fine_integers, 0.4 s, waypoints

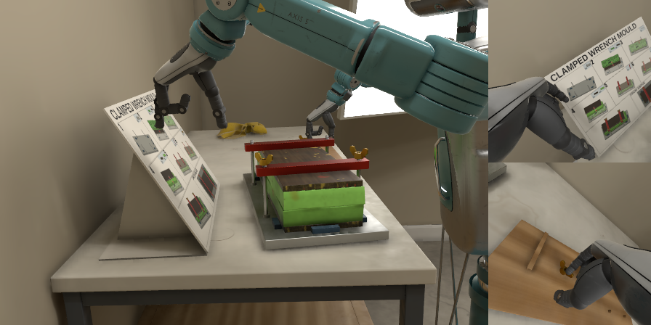R 500 -321 851, -10 0 -100, 99 2 -10, 22, tips 15 21 124, 15 72 125, 6 44 74. L 577 446 1038, 6 -33 -94, -99 -14 -2, 62, tips 15 5 124, 15 -99 125, 6 -43 74. Base. Camera 255 1074 1136, 34 -91 -24, -94 -33 -5
50023,-32098,85146,-21467,-21955,1059,2153,1479,2119,12405,1527,7162,12547,642,4382,7402,57703,44632,103825,21897,-18997,3990,6180,1515,547,12431,1493,-9916,12519,621,-4349,7419,0,0,0

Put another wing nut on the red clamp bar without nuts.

52912,-33309,86208,-21896,-22379,197,1248,1470,2711,12402,1531,6515,12549,642,4382,7502,57711,44631,103816,21898,-18996,3988,6080,1520,534,12458,1491,-9883,12506,623,-4351,7431,18,-65,0
